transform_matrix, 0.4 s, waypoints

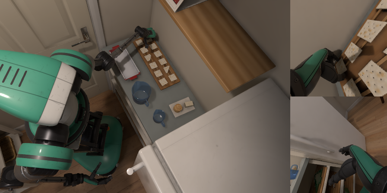R 186 -235 766, 68 73 -11, 66 -67 -36, 96, tips 15 -12 123, 21 106 124, 4 106 125, -13 107 122, -28 104 102. L 372 754 869, -18 33 -93, -89 -46 1, 31, tips 15 -15 125, 15 -77 125, 6 -44 72, -10 -40 64, -21 -39 58. Base. Camera 348 -225 2089, 3 37 -93, 99 9 7
right matrix: 0.332 0.656 0.678 0.186 -0.168 -0.666 0.727 -0.235 0.928 -0.355 -0.111 0.766; gripper: 0.096; thumb: 0.015 -0.012 0.123; index: 0.021 0.106 0.124; middle: 0.004 0.106 0.125; ring: -0.013 0.107 0.122; little: -0.028 0.104 0.102
left matrix: 0.422 -0.889 -0.178 0.372 -0.826 -0.458 0.327 0.754 -0.372 0.008 -0.928 0.869; gripper: 0.031; thumb: 0.015 -0.015 0.125; index: 0.015 -0.077 0.125; middle: 0.006 -0.044 0.072; ring: -0.010 -0.040 0.064; little: -0.021 -0.039 0.058
base: 0.000 0.000 0.000

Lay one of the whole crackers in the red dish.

right matrix: 0.333 0.656 0.678 0.186 -0.167 -0.667 0.726 -0.235 0.928 -0.355 -0.112 0.766
left matrix: 0.285 -0.949 -0.132 0.354 -0.881 -0.314 0.354 0.735 -0.377 0.016 -0.926 0.902; gripper: 0.016; thumb: 0.015 -0.018 0.125; index: 0.015 -0.073 0.126; middle: 0.006 -0.044 0.071; ring: -0.010 -0.041 0.062; little: -0.021 -0.040 0.057
